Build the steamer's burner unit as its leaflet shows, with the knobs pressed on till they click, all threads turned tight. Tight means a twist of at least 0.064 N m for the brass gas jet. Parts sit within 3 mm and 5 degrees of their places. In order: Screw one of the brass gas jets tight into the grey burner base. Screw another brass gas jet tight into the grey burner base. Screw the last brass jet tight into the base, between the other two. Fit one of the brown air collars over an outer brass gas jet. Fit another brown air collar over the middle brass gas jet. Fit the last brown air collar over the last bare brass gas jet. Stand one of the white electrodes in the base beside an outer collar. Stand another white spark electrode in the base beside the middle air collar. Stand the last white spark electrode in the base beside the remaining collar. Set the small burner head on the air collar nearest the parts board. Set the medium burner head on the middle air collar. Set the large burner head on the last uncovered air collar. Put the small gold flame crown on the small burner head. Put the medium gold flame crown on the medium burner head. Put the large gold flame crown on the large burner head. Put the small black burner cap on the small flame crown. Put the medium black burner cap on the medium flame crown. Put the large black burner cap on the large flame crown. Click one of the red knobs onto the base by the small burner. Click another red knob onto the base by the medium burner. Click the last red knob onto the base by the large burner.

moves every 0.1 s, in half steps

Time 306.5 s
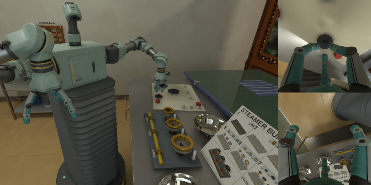C527 R428579372500600500572500570142t500418647i571541647m429541647e366544350 L544639542500600500592500460028t500522646i519489647m481489646e500560595

hold
hold
hold
L497520499
L497542499
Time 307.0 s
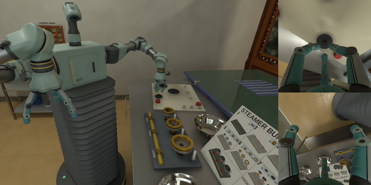C527 R428579372500600500572500570142t500418647i571541647m429541647e366544350 L544639542500600500592500460028t500522646i519489647m481489646e501560594

L497556499
L500552500
L498536501
L498518501
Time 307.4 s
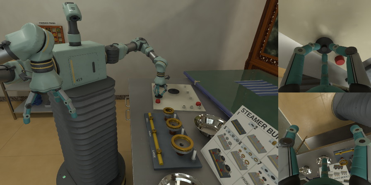C527 R428579372500600500572500570142t500418647i571541647m429541647e366544350 L544648542500600500592500460028t500522646i519489647m481489646e503561593

hold
hold
hold
Lt500496500i496502500m503501500
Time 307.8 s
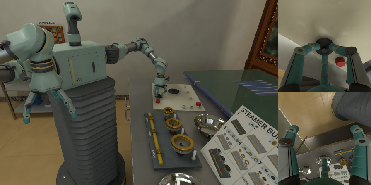C527 R428579372500600500572500570142t500418647i571541647m429541647e366544350 L544649542500600500592500460028t500522646i519489647m481489646e504562593

Lt500489500i491506500m509505500
Lt500496499i495503498m505502499
Lt500498500i497502499m501501500
Lt500499500i498501499m501500500
Lt500493498i491505497m508504497
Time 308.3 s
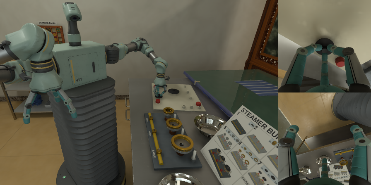C527 R428579372500600500572500570142t500418647i571541647m429541647e366544350 L544649542500600500592500460017t500516646i514492646m485492646e504562593

Lt500488495i486508493m514508493
Lt500491496i488507494m511507494
L497492499t500490495i486508492m512507493
L497468499
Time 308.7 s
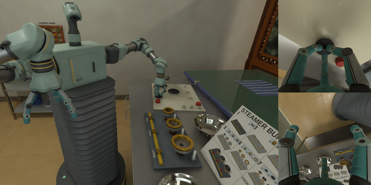C527 R428579372500600500572500570142t500418647i571541647m429541647e366544350 L544649542500600500592500460013t500514646i513493646m487493646e504562593

L498442490e493496503
L502422453e517500490
L505418407e555508463
L507426364t500489494i485509491m514508492
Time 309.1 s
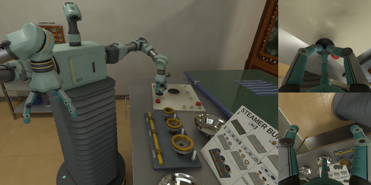C527 R428579372500600500572500570142t500418647i571541647m429541647e366544350 L545639536500600500592500460012t500514646i512493646m487493646e505561592

L508440339t500488494i483510490m516509491
L510450328t500486493i482511488m517510489
L508456324
L508456324
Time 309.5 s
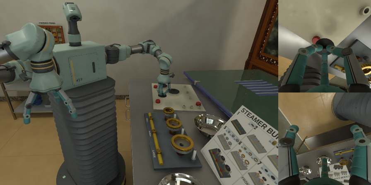C527 R429579371499600500572500570142t500418647i571541647m429541647e366545350 L546631511500600500592500460012t500514646i512493646m487493646e523564577

L508458324m517509490
L509458326e601504340
L507460331e585496338
L505464347
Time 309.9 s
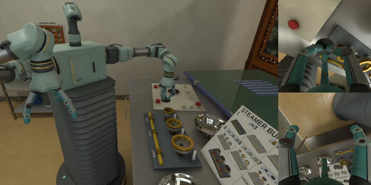C527 R428579372500600500572500570142t500418647i571541647m429541647e366544350 L548625484500600500592500460012t500514646i512493646m488493646e540565554

L504472368
L503484399
L503494426
L502498457
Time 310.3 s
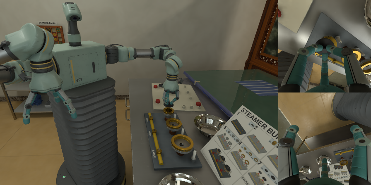C527 R428579371500600500572500570142t500418647i571541647m429541647e366544350 L549623465500600500592500460012t500514646i512493646m488493646e546565536

hold
L499498494
hold
hold
hold
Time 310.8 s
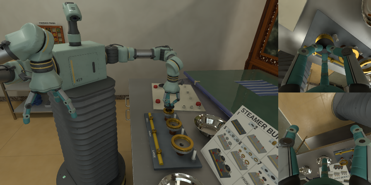C527 R428579372500600500572500570142t500418647i571541647m429541647e366544350 L549623463500600500592500460012t500514646i512493646m488493646e547565533

L498512501
L499528503
L499536503
L499534503
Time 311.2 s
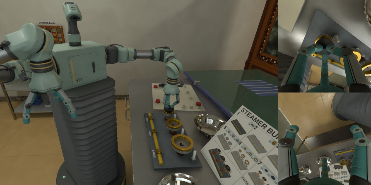C527 R428579371500600500572500570142t500418647i571541647m429541647e366544350 L549627463500600500592500460012t500514646i512493646m488493646e547567533

L496522502
hold
L496502502
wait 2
L498498501
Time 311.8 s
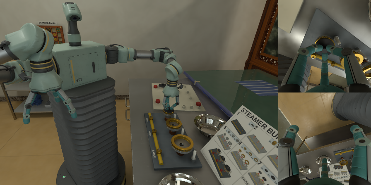C527 R428579371500600500572500570142t500418647i571541647m429541647e366544350 L549629463500600500592500460013t500515646i513493646m487493646e547568533

Lt500490495i486508492m513506493
Lt500496499i495503498m505502498
Lt500501500i501500500m499500500
Lt500502500i502499500m498499500
L498500501t500503500i503499500m497499500
Lt500504500i503498500m497498500
Lt500505500i504497500m496497500
Lt500506500i505497500
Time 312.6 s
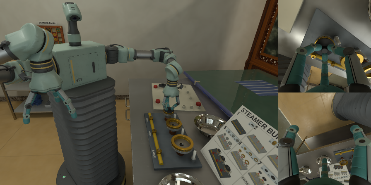C527 R428579371500600500572500570142t500418647i571541647m429541647e366544350 L549630463500600500592500460021t500519646i516491646m483491646e547568533

Lt500505500i505497500
hold
L499494503i503498501m499500501
L499472503t500497499i496502499m504502499
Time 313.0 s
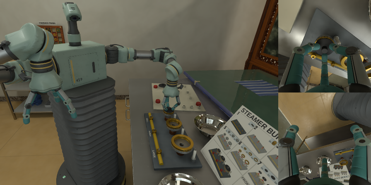C527 R428579371500600500572500570142t500418647i571541647m429541647e366544350 L549630463500600500592500460029t500523646i520489646m482489646e547568533

L500450513t500490497i488507495m511507495
L501448555t500485494i481511490m518510490
L506462601t500502502i503499502m496498502
L507486642
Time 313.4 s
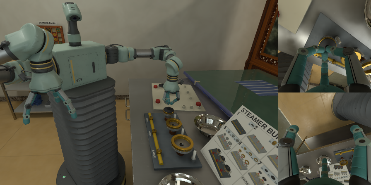C527 R428579371500600501572500570142t500418647i571541647m429541647e366544350 L550623469500600500592500460004t500513643i508496641m493496641e545565540

L509504664m488493506
L510516672t500504501i505497502
L509520675t500501500
L509522675
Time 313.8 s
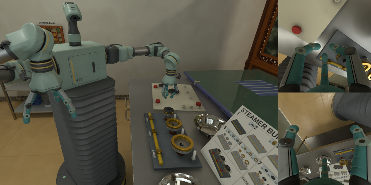C527 R428579372500600500572500570142t500418647i571541647m429541647e366544350 L552624491500600500592500460027t500522647i519490647m481490647e534564563

L509520675
L509520675
L509520675e395492600
L507520676e396496589
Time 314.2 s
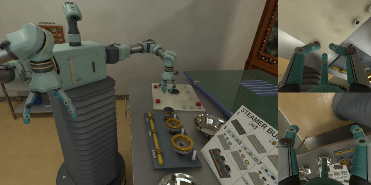C527 R428579372500600500572500570142t500418647i571541647m429541647e366545350 L554629521500600499592500460027t500522647i519489647m481489647e518563582

L509522675
L509520675
L509522675
L507522676
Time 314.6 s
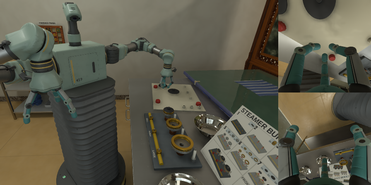C527 R428579372500600500572500570142t500418647i571541647m429541647e366545350 L556632549500600499592500460027t500522647i519489647m481489647e503561593

L509520675e436494532
L507520671e449498524
L508518662e464504517
L505516643
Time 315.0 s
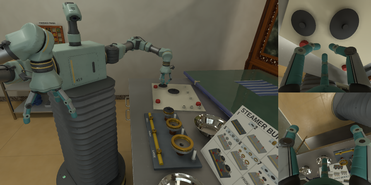C527 R428579372500600500572500570142t500418647i571541647m429541647e366545350 L558636572500600499592500460027t500522647i519489647m481489647e493561598

L505512624
L505508595
L502506570
L500502542
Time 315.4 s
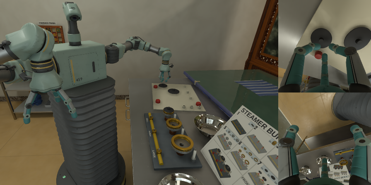C527 R428579372500600500572500570142t500418647i571541647m429541647e366544350 L559638592500600499592500460027t500522647i519489647m481489647e491561599

hold
hold
hold
hold
hold
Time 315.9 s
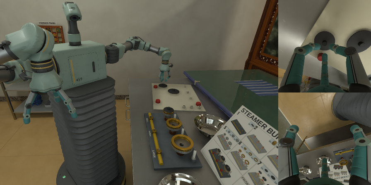C527 R428579372500600500572500570142t500418647i571541647m429541647e366544350 L559639595500600500592500460027t500522647i519489647m481489647e491561599

L498520501
L498542501
L498556501e512528497
Re503500501 L498552501e511530495
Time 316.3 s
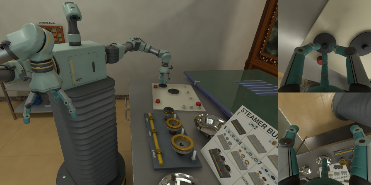C527 R428579372500600500572500570142t500418647i571541647m429541647e366544350 L559645595500600500592500460027t500522647i519489647m481489647e492563598

L497536499
hold
hold
hold
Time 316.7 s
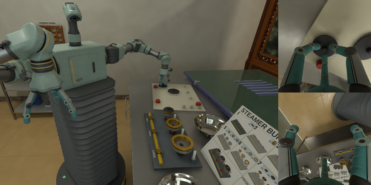C527 R428579372500600500572500570142t500418647i571541647m429541647e366544350 L559649595500600500592500460027t500522647i519489647m481489647e493565598

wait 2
Lt500494500i495503500m505502500
hold
Lt500494500i495503500m505503500
Lt500494500i495503500m505503500
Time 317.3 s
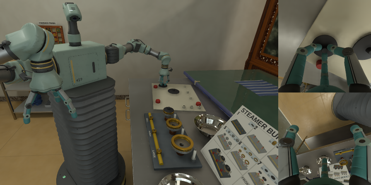C527 R428579372500600500572500570142t500418647i571541647m429541647e366544350 L559649595500600500592500460018t500516647i515492647m485491647e493566598

Lt500497500i495502500m505503500
Lt500495497i493504496m506504496
Lt500489494i486508491m513508492
L498498501t500484491i481511486m518510487
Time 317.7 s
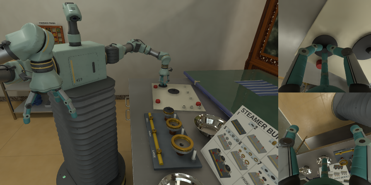C527 R428579372500600500572500570142t500418647i571541647m429541647e366544350 L559649595500600500592500460013t500515647i513493647m488493646e493566598

L497482499t500485492i482510488m517510489
L498452496
L497430470
L496418425i483511489m517509489
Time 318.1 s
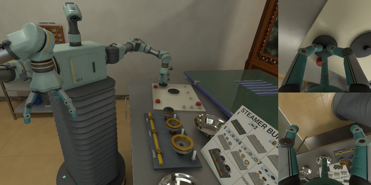C527 R428579372500600500572500570142t500418647i571541647m429541647e366544350 L559644594500600500592500460012t500514646i512493646m488493646e492563599

L491426378e507476497
L490440343e520486491
L489454326e537500485
L490462319e554506474
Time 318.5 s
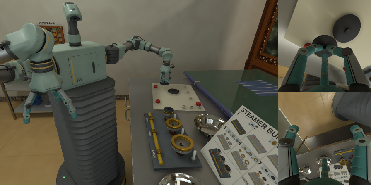C527 R428579372500600500572500570142t500418647i571541647m429541647e366545350 L558635573500600500592500460012t500514646i513493646m488493646e494560598

L489464317
L489468317
L487466318
L487466316
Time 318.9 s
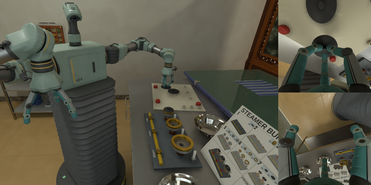C527 R428579372500600500572500570142t500418647i571541647m429541647e366544350 L558631548500600500592500460012t500514646i513493646m488493646e506561592

L487466316
L488468315
L489468317
L489468317
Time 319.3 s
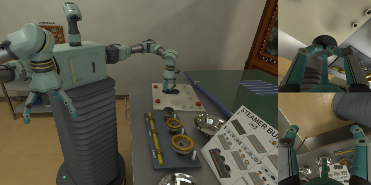C527 R428579372500600500572500570142t500418647i571541647m429541647e366544350 L556626516500600500592500460012t500514646i513493646m488493646e523563578

L488466315
Re502502499 L488466315e601504349
L487466316
L487466316
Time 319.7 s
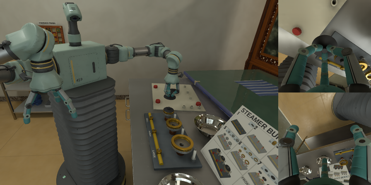C527 R428579372500600500572500570142t500418647i571541647m429541647e366544350 L555622487500600500592500460012t500514646i513493646m488493646e539565556

L489466317
L487466318
L488468320
L487472323
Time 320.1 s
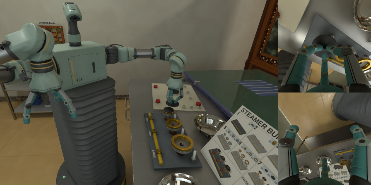C527 R428579371500600500572500570142t500418647i571541647m429541647e366544350 L553618462500600500592500460012t500514646i513493646m488493646e547563529

L488486338
L489510364
L493530400
L495542438i483511489m516510490
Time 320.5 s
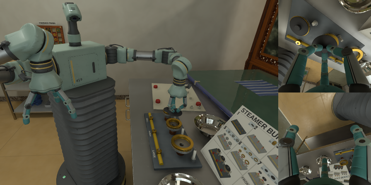C527 R428579371500600500572500570142t500418647i571541647m429541647e366544350 L552618435500600501592500460012t500514646i513493646m488493646e548563506

L497538470
hold
hold
hold
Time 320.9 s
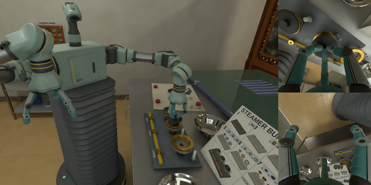C527 R428579371500600500572500570142t500418647i571541647m429541647e366544350 L552623432500600500592500460012t500514646i513493646m488493646e548567502

hold
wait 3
L500496504
hold
hold
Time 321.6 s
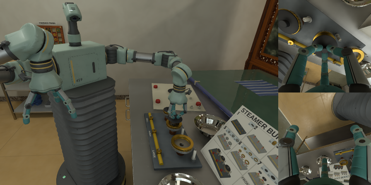C527 R428579371500600500572500570142t500418647i571541647m429541647e366545350 L552623432500600500592500460012t500514646i513493646m488493646e548567502

hold
L496512502
L496528502
L497538504
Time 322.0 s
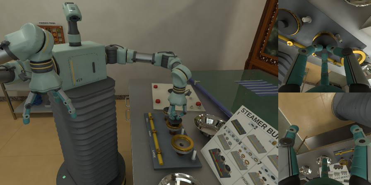C527 R428579371500600500572500570142t500418647i571541647m429541647e366545350 L552625432500600500592500460012t500514646i513493646m488493646e548568503

L499534503
L499522503
hold
hold
